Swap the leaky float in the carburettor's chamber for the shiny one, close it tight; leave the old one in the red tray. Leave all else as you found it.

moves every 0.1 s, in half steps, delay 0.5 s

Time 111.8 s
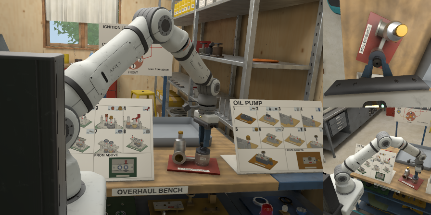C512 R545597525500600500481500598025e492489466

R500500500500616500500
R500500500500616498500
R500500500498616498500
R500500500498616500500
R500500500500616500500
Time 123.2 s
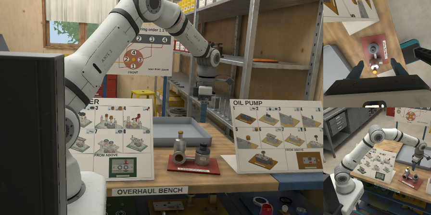C512 R542570521500600500485500401079e484475457

hold
hold
hold
hold
hold
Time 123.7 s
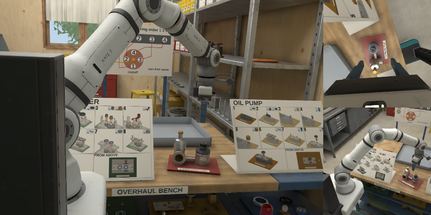C512 R542570521500600500485500401079e484475457

done
